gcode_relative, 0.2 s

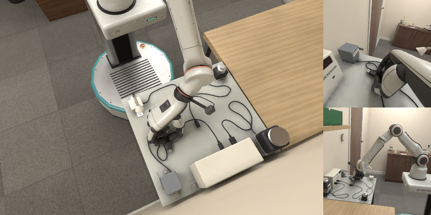R 689 -70 799, 41 -7 -91, -15 -99 1, 2, tips 24 51 155, 26 87 156, 9 62 106, -14 57 94, -30 56 85. Base. Camera 828 -164 1537, -34 17 -92, 45 89 0

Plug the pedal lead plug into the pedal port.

G91 G1 X0.0 Y0.0 Z0.0 A0.0 B0.0 C0.0 S0.4
M100 (thumb) 0.0 1.3 0.0
